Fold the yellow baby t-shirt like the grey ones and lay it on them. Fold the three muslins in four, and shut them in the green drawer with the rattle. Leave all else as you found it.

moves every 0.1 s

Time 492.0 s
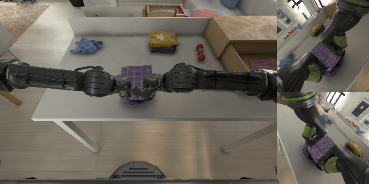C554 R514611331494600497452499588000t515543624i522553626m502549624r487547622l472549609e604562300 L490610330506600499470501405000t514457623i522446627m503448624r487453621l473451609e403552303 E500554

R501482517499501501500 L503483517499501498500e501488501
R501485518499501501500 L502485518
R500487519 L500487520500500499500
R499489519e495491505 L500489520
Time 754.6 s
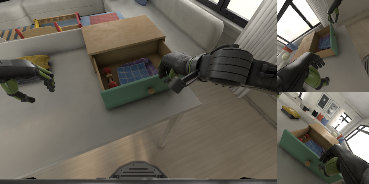C554 R526583329489597520455477586009t515535624i521558625m504559625r487559622l472561609e616562289 L428576307501600500433501425042t515481624i521425625m504425626r487424622l472423609e369551231 E500554

L488499490
L495499495499499500500
hold
hold
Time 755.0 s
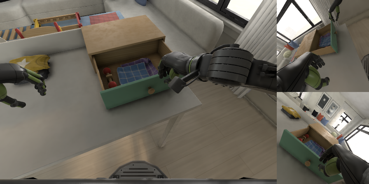C554 R526583329489597520455477586009t515535624i521558625m504559625r487559622l472561609e616562289 L424576304501600500435500424042t515481624i521425625m504425626r487424622l472423609e369553227 E500554

hold
hold
R501504499
R500510500
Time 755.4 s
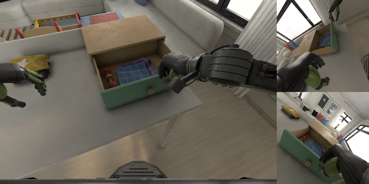C554 R526584329489597520455477586009t515535624i521558625m504559625r487559622l472561609e616562289 L424576304501600500435500424042t515481624i521425625m504425626r487424622l472423609e369553227 E500554

R500516502501500501500
R500520504502500501500
R500522505502500501500
R499521506
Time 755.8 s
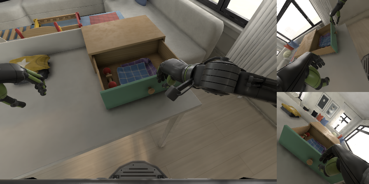C554 R526592331488597522455475586009t515535624i521558625m504559625r487559622l472561609e617568287 L424576304501600500435500424042t515481624i521425625m504425626r487424622l472423609e369553227 E500554

R499520507
R498519508
R498516508
R498511506
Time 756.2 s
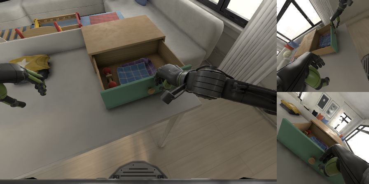C554 R525601335488597522455475586008t515535624i521558625m504558625r487559622l472561609e616572286 L424576304501600500435500424042t515481624i521425625m504425626r487424622l472423609e369553227 E500554

R499504503
R500502502
Rm500505502
hold
Rm500506502
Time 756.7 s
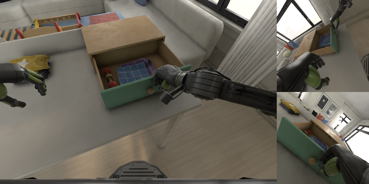C554 R524602336488596523455474585007t515535624i521558625m504555624r487559622l472561609e615573286 L424576304501600500435500424042t515481624i521425625m504425626r487424622l472423609e369553228 E500554

R499502505m500507502 L500500501
R497502508m500508503
R496502513
R494502516m500509503
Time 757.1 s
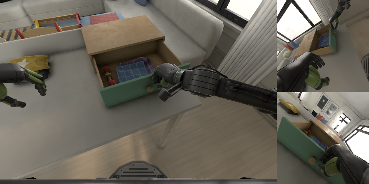C554 R523602339488596524455473585007t515535624i521558625m504556624r487559622l472561609e614574288 L424576304501600500435500424042t515481624i521425625m504425626r487424622l472423609e369553228 E500554

R493502517m500509503
R493502517m500509503e492497510
R494501517m500509503
R494501517
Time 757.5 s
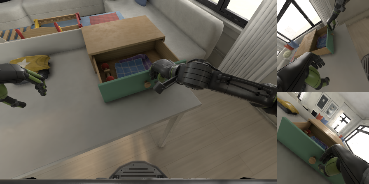C554 R521602345488596524455474585008t515535624i521558625m504557625r487559622l472561609e611573291 L424576304501600500435500424042t515481624i521425625m504425626r487424622l472423609e369553228 E500554

R494501517m499509502
R493502517
R493502517
R494501517
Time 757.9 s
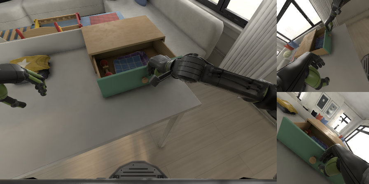C554 R518602351488596524455473585009t515535624i521558625m504559625r487559622l472561609e607574295 L424576304501600500435500424042t515481624i521425625m504425626r487424622l472423609e369553228 E500554

R494501516
R494501516
R494501517
R494502517m500506502
